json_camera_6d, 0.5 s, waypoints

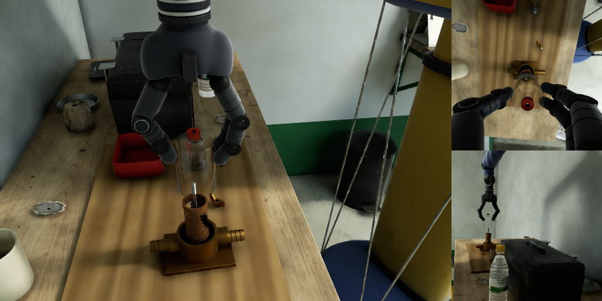R -45 -3 526, 1 83 55, 99 -9 12, 50, tips 0 -37 176, 15 36 178, -15 36 178. Camera 531, -1 -83 -56
{"arm": {"position": [-0.045, -0.003, 0.526], "rotation": [-0.150, -0.547, 0.824, 0.989, -0.090, 0.120], "gripper": 0.050, "thumb": [0.000, -0.037, 0.176], "index": [0.015, 0.036, 0.178], "middle": [-0.015, 0.036, 0.178]}}

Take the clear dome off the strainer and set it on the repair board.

{"arm": {"position": [-0.001, 0.067, 0.466], "rotation": [-0.149, -0.553, 0.820, 0.989, -0.092, 0.118], "gripper": 0.035, "thumb": [0.000, -0.021, 0.173], "index": [0.015, 0.023, 0.175], "middle": [-0.015, 0.023, 0.175]}}
